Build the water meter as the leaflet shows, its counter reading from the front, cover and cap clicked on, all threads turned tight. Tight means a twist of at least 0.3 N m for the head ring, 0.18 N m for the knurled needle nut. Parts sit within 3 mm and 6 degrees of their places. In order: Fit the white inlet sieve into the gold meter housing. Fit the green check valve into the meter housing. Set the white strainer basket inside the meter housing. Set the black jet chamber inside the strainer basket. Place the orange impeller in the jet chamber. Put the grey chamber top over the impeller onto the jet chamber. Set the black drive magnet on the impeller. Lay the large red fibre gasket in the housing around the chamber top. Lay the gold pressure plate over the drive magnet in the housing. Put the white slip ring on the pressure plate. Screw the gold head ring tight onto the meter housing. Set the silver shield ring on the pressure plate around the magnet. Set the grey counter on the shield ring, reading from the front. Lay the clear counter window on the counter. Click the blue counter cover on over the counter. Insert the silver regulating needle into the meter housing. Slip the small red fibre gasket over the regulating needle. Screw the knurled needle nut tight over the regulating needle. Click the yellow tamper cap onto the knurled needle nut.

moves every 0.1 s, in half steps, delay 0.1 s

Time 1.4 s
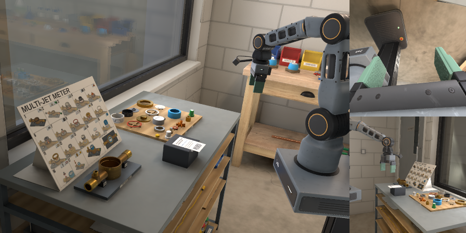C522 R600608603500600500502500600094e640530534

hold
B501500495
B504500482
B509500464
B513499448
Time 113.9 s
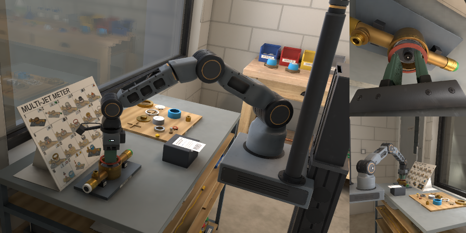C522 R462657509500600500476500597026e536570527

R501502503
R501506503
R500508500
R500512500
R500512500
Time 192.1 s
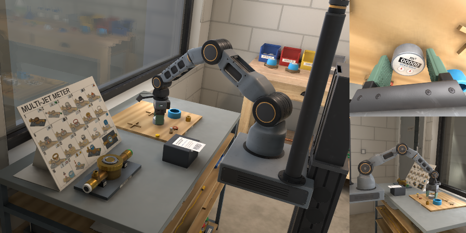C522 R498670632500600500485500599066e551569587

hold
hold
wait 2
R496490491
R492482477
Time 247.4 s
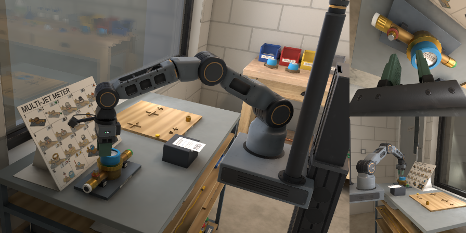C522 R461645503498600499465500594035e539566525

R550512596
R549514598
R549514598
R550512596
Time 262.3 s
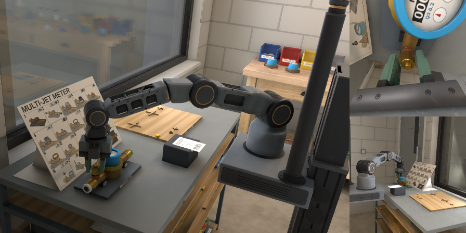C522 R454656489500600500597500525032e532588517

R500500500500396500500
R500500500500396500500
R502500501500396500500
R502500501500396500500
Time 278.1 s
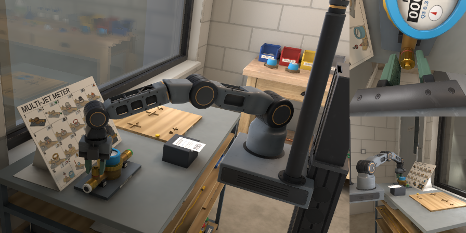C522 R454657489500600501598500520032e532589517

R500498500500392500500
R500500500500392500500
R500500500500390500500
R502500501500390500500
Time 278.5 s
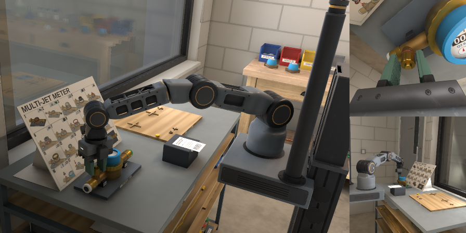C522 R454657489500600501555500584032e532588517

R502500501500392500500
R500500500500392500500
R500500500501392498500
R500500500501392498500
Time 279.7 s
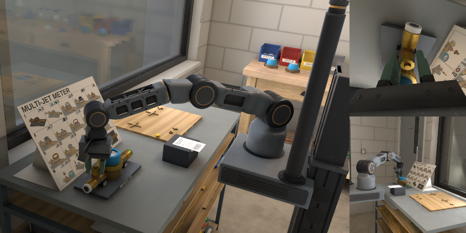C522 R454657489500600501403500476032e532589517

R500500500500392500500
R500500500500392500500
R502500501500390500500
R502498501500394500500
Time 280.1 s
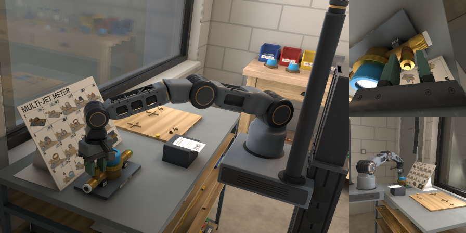C522 R454657489500600500449500414032e532588517

R499498502500428500500
R499500502500470500500
hold
R500500500500500500481
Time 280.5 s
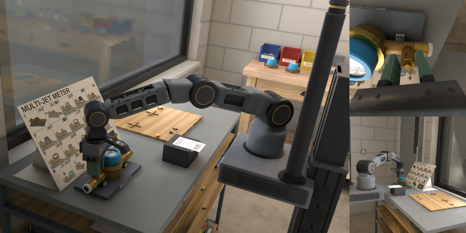C522 R454657489500600500490500401032e532588517

hold
hold
hold
hold
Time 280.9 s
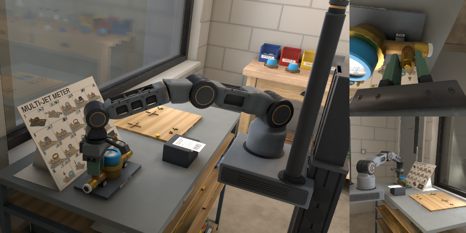C522 R454657489500600500490500401025e532588517

hold
R500500500500502500500
R500500500500536500500
R500500500500578500500
R500500500500600500500
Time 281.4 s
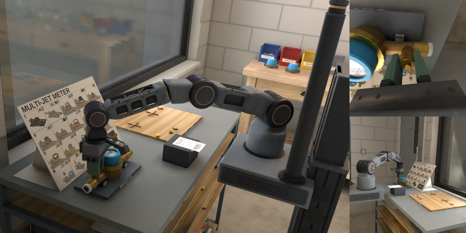C522 R454657489500600500472500404025e532589517

R500500500500604500500
R500500500500606500500
R500500500500608500500
R500500500500608500500
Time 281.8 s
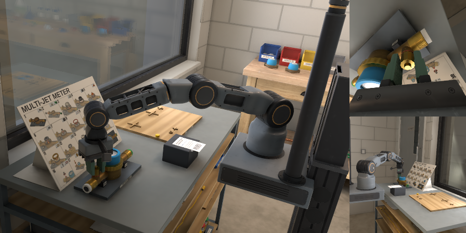C522 R454657489500600501413500450025e532589517

R500500500500606500500
R500500500500606500500
R500500500500606500500
R500500500500606500500
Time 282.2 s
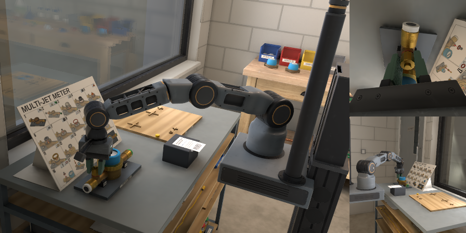C522 R454657489500600501403500526025e532588517

R498500499500606500500
R498500499500606500500
R498500499500606500500
R498500499500590500500
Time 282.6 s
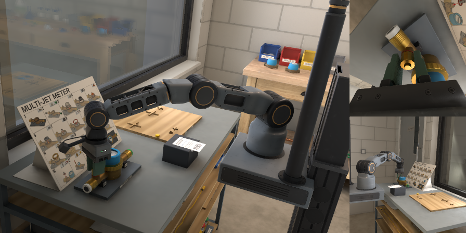C522 R454657489500600500450500586025e532589517

R498500499500568500500
R498500499500556500500
R500500500500552500500
R502500501500536500500
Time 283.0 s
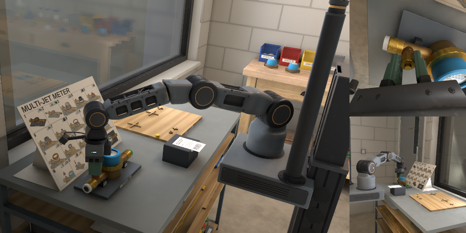C522 R454657489500600500497500600025e532589517

hold
R500500500
R500500500500502500500
hold
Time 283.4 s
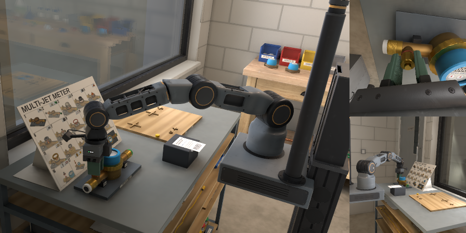C522 R454657489500600500508500600025e532589517

hold
hold
R500500500500502500510
R500500500500502500507
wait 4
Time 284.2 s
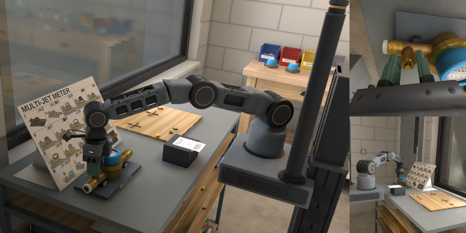C522 R454657489500600500508500600032e532589517

R500494500
R500480500
R501456503
R501428505
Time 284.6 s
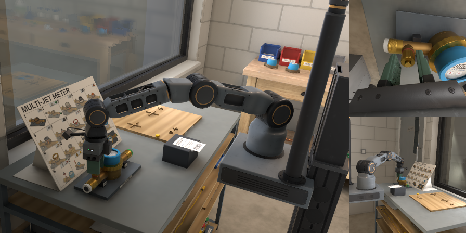C522 R454653489500600500509500600032e532587517

R509420521500500500496
R523448553
R536484581500502500500
R541508593
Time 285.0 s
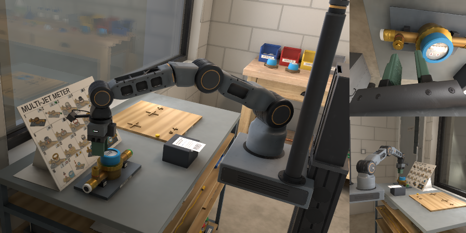C522 R458642499500600500509500600028e537571523

R541520596
R540526598
R542528599500502500500
R541526596
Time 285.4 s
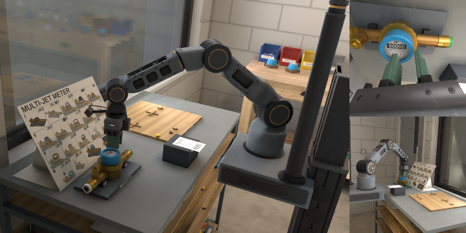C522 R467647519500600500510500600028e542559533

R541526596501502498500
R541526596
R540526598
R541526596500502500500
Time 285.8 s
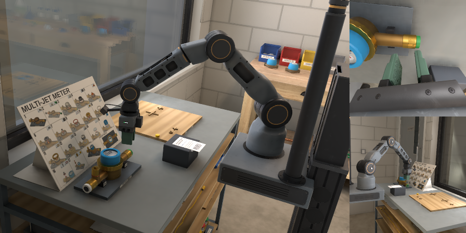C522 R476652540500600500510500599028e546554542

R541526596
R541526596
R540526598503502499500
R540526598
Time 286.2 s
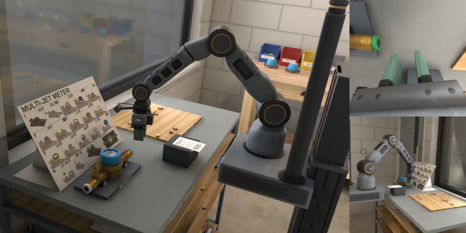C522 R485658560500600500512500599028e548552551

R540526595500502500500
R540526595
R540524595500502500500
R541524593
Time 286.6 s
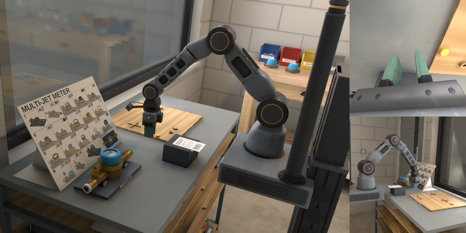C522 R494663581500600499513501599028e550553561

R536522581
R526516559
R514510536
R505504515
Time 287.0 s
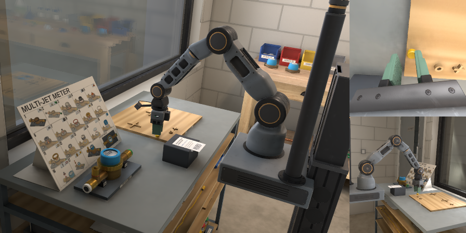C522 R499667594500600499513501599028e551554569

hold
hold
hold
R500510500
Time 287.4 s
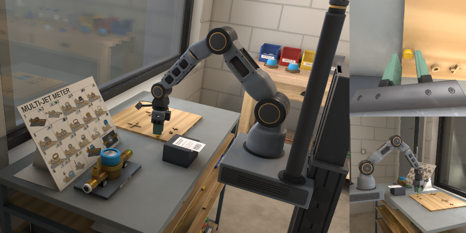C522 R500667594500600500513500599028e551554569

R500518500
R500524500
R500520500
R500512500
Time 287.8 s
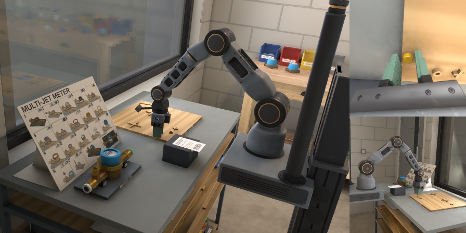C522 R500672594500600500513500599028e549557570

hold
hold
R500500500500502500481
hold
hold
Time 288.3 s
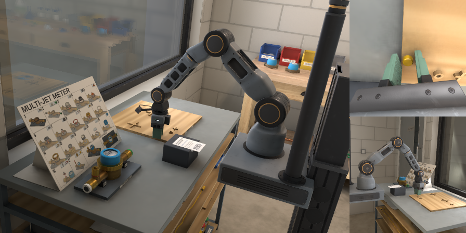C522 R500672594500600500514500599028e549557570

hold
hold
hold
hold
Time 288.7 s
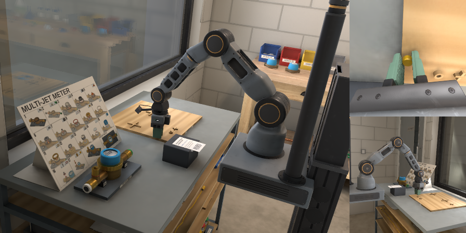C522 R500672594500600500514500599018e549557570

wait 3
R498486496
R494472487500498500500
R482468459500494500500
R471472430500490500500
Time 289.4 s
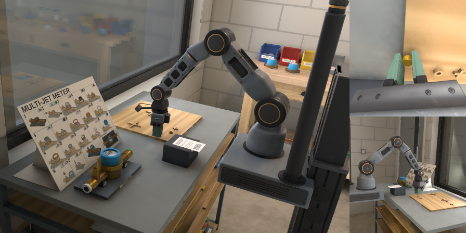C522 R499668592500600500513500599018e550555567

R464472412500490500500
R461472403500490500500
R460472405500488500500
R460472405500488500500
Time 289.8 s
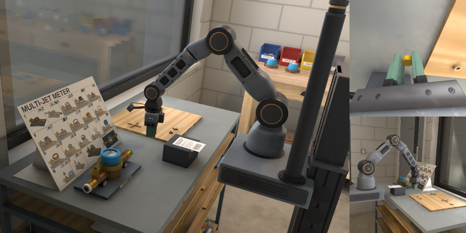C522 R491662574500600501505499600018e549552556

R460472405498488499500
R460472405498488499500
R459472407500488500500
R459472407499488502500
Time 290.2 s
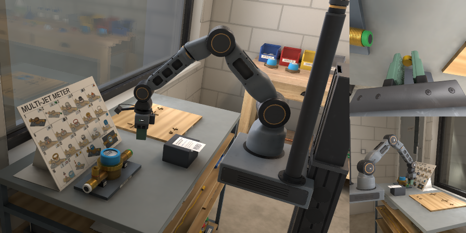C522 R482656554501600501496499600018e547552547

R460472405499490502500
R460472405500490500500
R460472405500488500500
R460472405498488499500
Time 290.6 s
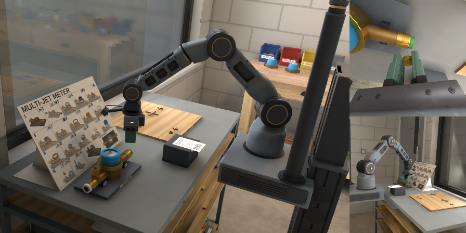C522 R473650533500600501488499599018e545555537

R459472407497488501500
R461472408499488502500
R461472408500488500500
R460472405500490500500
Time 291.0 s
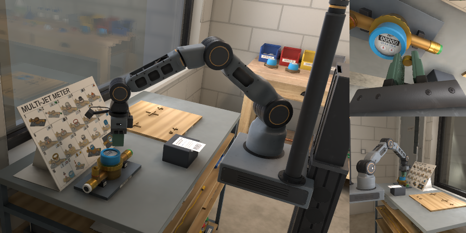C522 R464644513500600501480499598018e541562529

R459474404500490500500
R460482410499488502500
R468516428499486502500
R476550449500486500500
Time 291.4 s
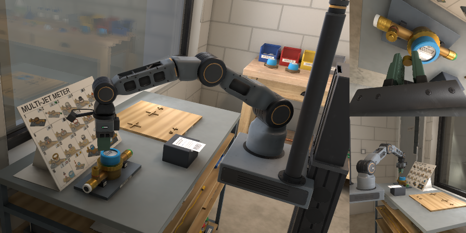C522 R456640494500600501471499596018e535577519

R487556474500490500500
R495542493499494502500
R500520500
hold
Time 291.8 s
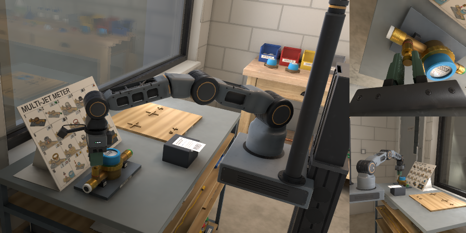C522 R454650489500600501465499594018e533585517

hold
hold
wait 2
R500502500
R500508500
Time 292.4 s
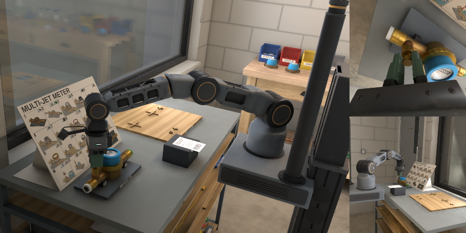C522 R454651489500600501465499594018e533585517

R499512502
R499512502
R500510500
R500510500
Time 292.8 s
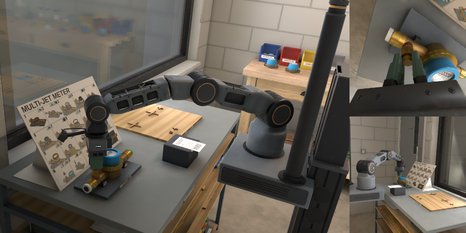C522 R454652489500600501465499594018e532586517

hold
R500500500
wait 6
R500504500
R500510500
R500514500
R500520500
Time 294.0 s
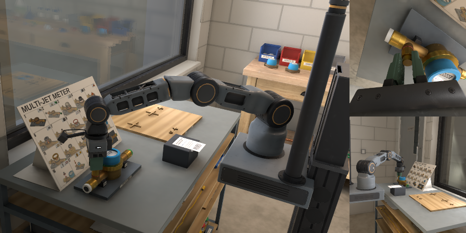C522 R454653489499600501465499594018e532587517

R500524500
R499528502
R499530502
hold
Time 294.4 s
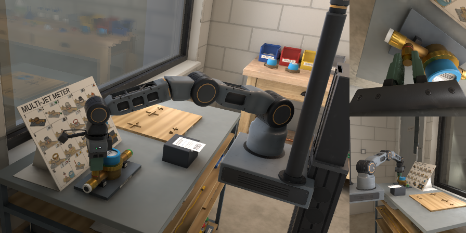C522 R454654489499600500465499594018e532587517

hold
R500520500
R500512500
R500504500
R500496500
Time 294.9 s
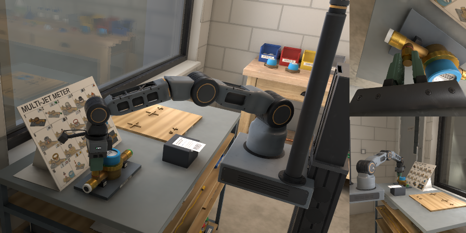C522 R454654489499600501465499594018e532587517

hold
hold
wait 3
R500500500
hold
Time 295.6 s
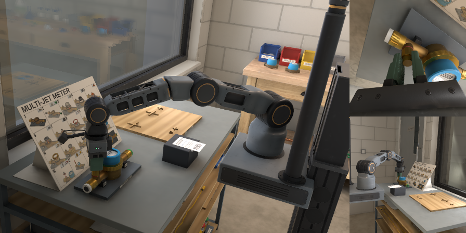C522 R454654489500600501465499594018e532586517

hold
hold
hold
hold
hold
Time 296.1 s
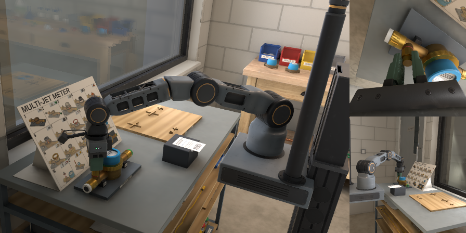C522 R454654489500600501465499594018e532586517

hold
R500500500500500500510
R500500500500500500506
hold
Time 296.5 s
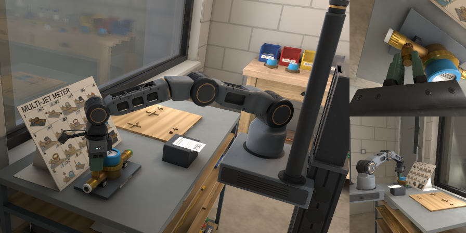C522 R454654489499600501465499594018e532586517

hold
R502496501
R502480501498500499500
R507460504
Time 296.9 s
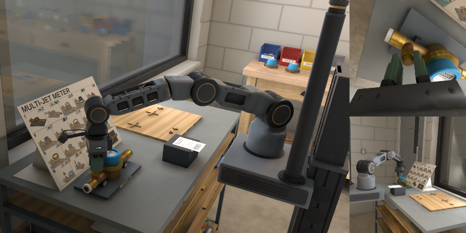C522 R454652489500600501465499594024e533585517

R523434509
R538416515500500500540
R544406516500500500540
R541412517500500500540
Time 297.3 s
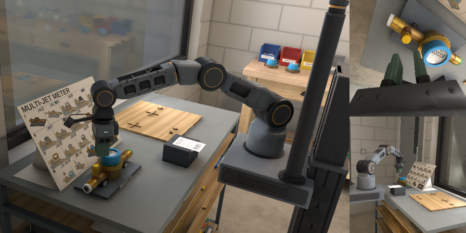C522 R460636491499600500465500594024e539569520

R532434512501500498540
R521458508501500498540
R510482503501500498540
R502494501500500500540
